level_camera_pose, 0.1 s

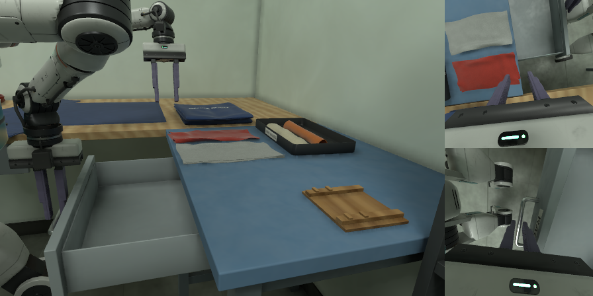R -366 354 584, -1 100 0, 96 1 28, 20. L -172 141 928, 7 97 -25, -97 1 -25, 49. Base. Camera 1087, 1 31 95, 100 -3 0
R409588396499600500596501528020 L457535482507597475403501475049 B500500500

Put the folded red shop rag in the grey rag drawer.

R409583396500600500596500528027
